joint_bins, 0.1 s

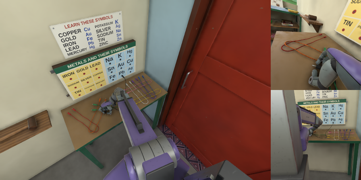R joints 24 68 62 44 -73 -68, 544 -64 -3, -24 30 -92, 80 60 -1, 5, tips 17 29 104, 18 64 105, 7 34 76, -8 29 69, -17 31 60. Torso joints 656. Base. Camera 13 116 855, 48 -46 -74, -69 -72 0

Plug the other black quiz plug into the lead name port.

128 129 128 128 128 129 23 128 128 128 128 128 129 127 128 133 128 128 129 129 127 128 128 128 128 128
